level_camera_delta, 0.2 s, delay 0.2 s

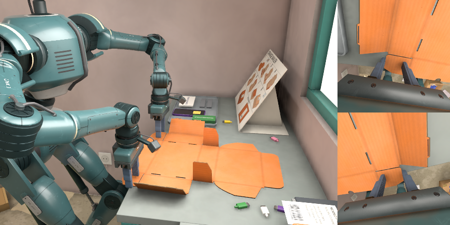R -114 503 735, 2 100 7, -25 7 -97, 45. L -39 504 1046, -1 100 -6, -24 -6 -97, 45. Base. Camera 519, 0 37 93, 100 1 0

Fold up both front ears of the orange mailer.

R502473510505499499499 L497473491495500501499 B500500500
